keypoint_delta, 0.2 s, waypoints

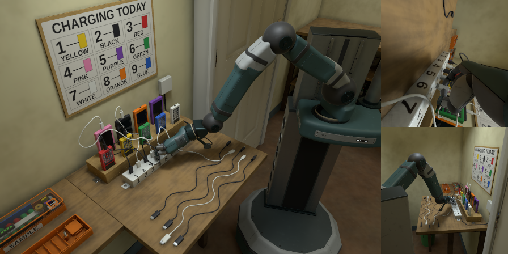R -124 699 825, -73 52 43, -54 -7 -84, 3, tips 15 33 107, 18 58 111, 7 45 63. Base. Camera 749, 0 59 81, 100 0 0

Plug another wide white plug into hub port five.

R501511501498502496503503504t505519488i505476481m500501499 B500500500
